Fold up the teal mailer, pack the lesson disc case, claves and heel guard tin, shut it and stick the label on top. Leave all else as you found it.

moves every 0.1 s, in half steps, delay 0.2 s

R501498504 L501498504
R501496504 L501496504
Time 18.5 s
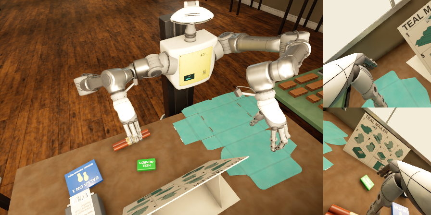C544 R457656378500600500540500408104t509490633i525612635m507613635r489613631e385646451 L583649357500600500460500592104t509510633i525388635m507387635r489387631e635603443

R500490502e500490498 L500490502e497494497
R500482502e500480498 L500482502e497486497
R501474504e500474500 L501476504e498478499
R501466504e500468498 L501468504e498472499
R500458502e501460498 L503458503e497464497
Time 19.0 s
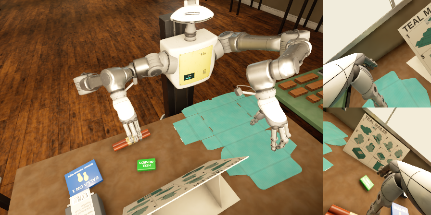C544 R457653378500600500540500408104t509490633i525612635m507613635r489613631e385643451 L583646357500600500460500592104t509510633i525388635m507387635r489387631e635600443

R500452502e501452498 L500452502e497458497
R501448504e501450498 L501448504e497454497
R503440503e501446496 L501442504e496452499
R502446501e501450496 L501448504e496456499
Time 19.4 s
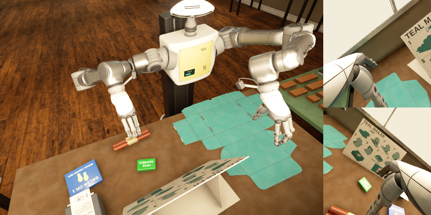C544 R457644378500600500540500408104t509490633i525612635m507613635r489613631e385633451 L583637357500600500460500592104t509510633i525388635m507387635r489387631e635591443

R500454502e501456498 L500456502e495460497
R501458504e500458500 L500458502e497462497
R501456504e500456500 L500456502e497460497
R501456504e500454500 L501454504e498458499
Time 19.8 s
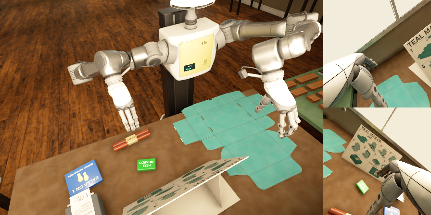C544 R457634378500600500540500408104t509490633i525612635m507613635r489613631e386624450 L583627357500600500460500592104t509510633i525388635m507387635r489387631e634581443

R501456504e500456500 L503456503e498460499
R500458502e500458498 L503460503e498462499
R500460502e500460498 L501460504e497464497
R500456502e500456498 L501456504e497462497
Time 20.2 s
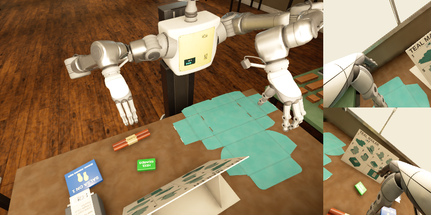C544 R457625378500600500540500408104t509490633i525612635m507613635r489613631e386615450 L583618357500600500460500592104t509510633i525388635m507387635r489387631e635572443

R501454504e500456498 L501456504e497460497
R501458504e500456500 L501458504e497460497
R503456503e500454500 L501456504e497460497
R503452503e500452498 L500452502e495458497
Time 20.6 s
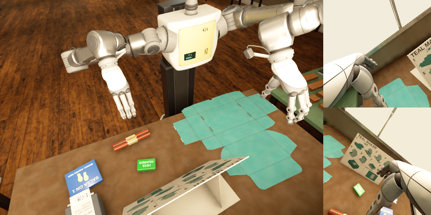C544 R457616378500600500540500408104t509490633i525612635m507613635r489613631e386606450 L583609357500600500460500592104t509510633i525388635m507387635r489387631e635564443

R501454504e501456498 L500454502e495460497
R501458504e500458500 L501458504e497462497
R501456504e500456500 L501456504e498460499
R501456504e500456498 L503458503e498460499
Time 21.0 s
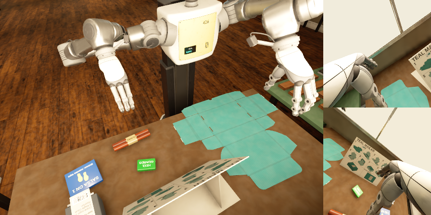C544 R457607378500600500540500408104t509490633i525612635m507613635r489613631e386597450 L583600357500600500460500592104t509510633i525388635m507387635r489387631e634554443

R501456504e501456498 L503456503e497462497
R500456502e500454498 L501456504e497460497
R500456502e500454498 L501456504e497460497
R501454504e501454498 L501456504e497460497
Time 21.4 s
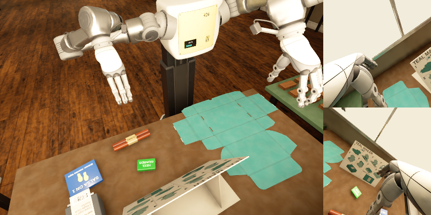C544 R457598378500600500540500408104t509490633i525612635m507613635r489613631e386588450 L583591357500600500460500592104t509510633i525388635m507387635r489387631e635545443

R501452504e500454498 L501454504e497458497
R501452504e500452498 L501452504e495456497
R503456503e500454498 L501456504e495460497
R503458503e500458498 L503458503e497462497
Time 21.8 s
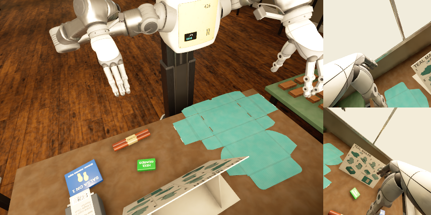C544 R457589378500600500540500408104t509490633i525612635m507613635r489613631e386578450 L583582357500600500460500592104t509510633i525388635m507387635r489387631e635536443

R501456504e500456498 L503456503e497460497
R501458504e500456500 L501458504e497460497
R501464504e500458502 L501464504e497464497
R501470504e500466502 L501472504e497472497
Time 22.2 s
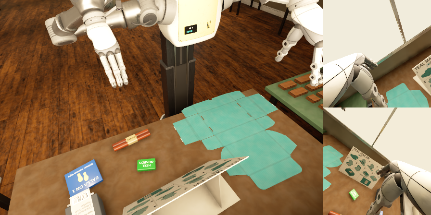C544 R457580378500600500540500408104t509490633i525612635m507613635r489613631e386569450 L583573357500600500460500592104t509510633i525388635m507387635r489387631e635527443

R501478504e500476500 L501480504e497482497
R501488504 L501488504e497492497
hold
R503496503
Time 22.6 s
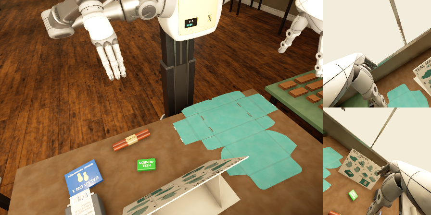C544 R457575378500600500540500408104t509490633i525612635m507613635r489613631e385564451 L583568357500600500460500592104t509510633i525388635m507387635r489387631e635522443

hold
hold
R501496504
B497501500
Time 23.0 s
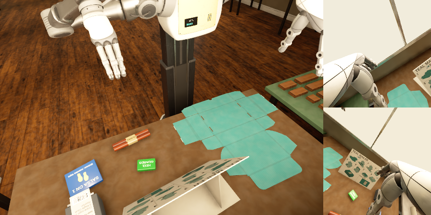C544 R457575378500600500540500408104t509490633i525612635m507613635r489613631e385564451 L583568357500600500460500592104t509510633i525388635m507387635r489387631e635522443

B487505498
L501496506 B472511495
B459516493
B452519493
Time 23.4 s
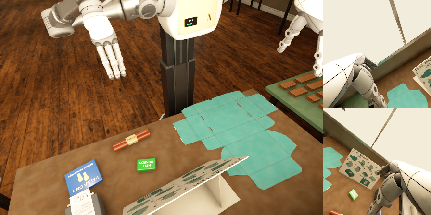C544 R456575382500600501540501408104t509490633i525612635m507613635r489613631e385565458 L582569360500600501460499592104t509510633i525388635m507387635r489387631e634522449

B451520493
B456517493
B468512495
B484507497
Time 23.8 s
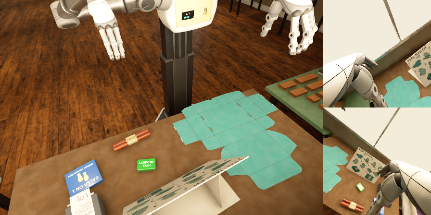C544 R453573410500600499538499407104t509490633i525612635m507613635r489613631e383564482 L578566385500600500462501593104t509510633i525388635m507387635r489387631e632522468

hold
hold
hold
hold
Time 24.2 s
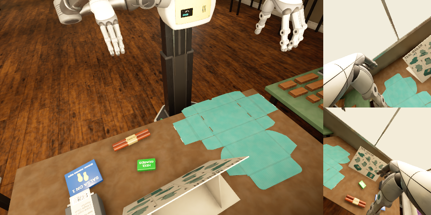C544 R452575411500600500537500407104t509490633i525612635m507613635r489613631e383564487 L577568386500600501463499593104t509510633i525388635m507387635r489387631e631522471

hold
hold
hold
hold
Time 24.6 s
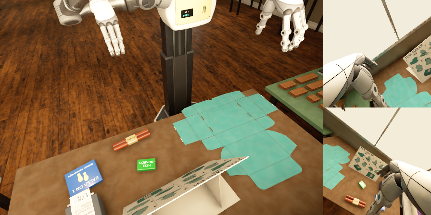C544 R452574413500600500537500407104t509490633i525612635m507613635r489613631e382564488 L577567388500600500463500593104t509510633i525388635m507387635r489387631e632522472

hold
hold
hold
Li498500500m499510500r500504501
